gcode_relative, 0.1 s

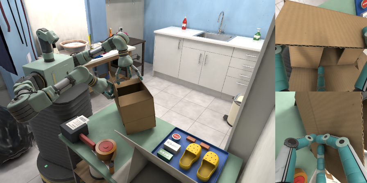R 514 -61 1013, 37 59 -71, 92 -15 36, 16, tips 0 -19 147, 6 -9 140, -17 8 146. L 562 70 1056, 23 -7 -97, 95 -22 24, 139, tips 0 94 138, 60 -35 147, -60 -35 147. Base. Camera 956 -844 1544, -30 81 -50, 94 35 1

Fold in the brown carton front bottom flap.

T1 G91 G1 X-0.1 Y0.4 Z0.1 A0.0 B0.0 C0.0 S41.7
T1 M100 (index) 2.0 2.8 -0.1
T2 G91 G1 X-3.9 Y-0.5 Z-3.0 A0.9 B2.2 C0.2 S127.1
T2 M100 (thumb) 0.0 -3.1 0.0
